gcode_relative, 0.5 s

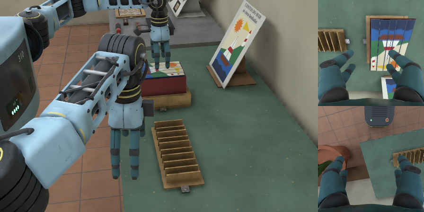R 392 -125 282, 0 0 -100, 0 100 0, 112, tips 19 -66 131, 19 66 131, -19 66 131, -19 -66 131. L 420 480 202, 1 -1 -100, -20 98 -2, 74, tips 19 45 131, 19 -45 131, -19 -45 131, -19 45 131. Base. Camera 496 -691 764, -6 84 -55, 100 6 -2

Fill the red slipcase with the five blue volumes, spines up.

T2 G91 G1 X1.8 Y-41.5 Z75.6 A0.9 B0.3 C0.0 S74.5
